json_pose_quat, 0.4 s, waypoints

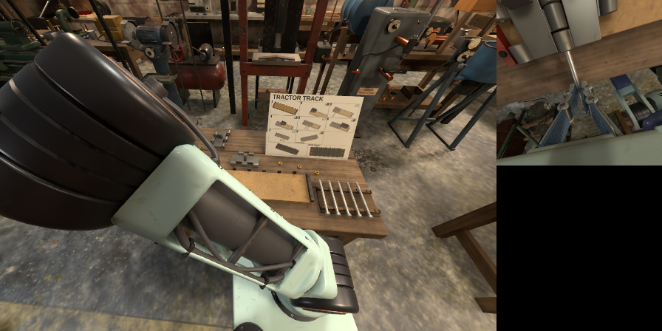R 283 296 47, -19 3 -98, -16 -99 0, 8. Base. Camera -4 129 641, 64 -5 -77, -8 -100 0
{"arm": {"position": [0.283, 0.296, 0.047], "rotation": [0.006, -0.992, 0.080, 0.099], "gripper": 0.008}, "base": [0.000, 0.000, 0.000]}

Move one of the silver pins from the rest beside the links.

{"arm": {"position": [0.329, 0.289, 0.046], "rotation": [0.005, -0.992, 0.080, 0.100], "gripper": 0.000}}
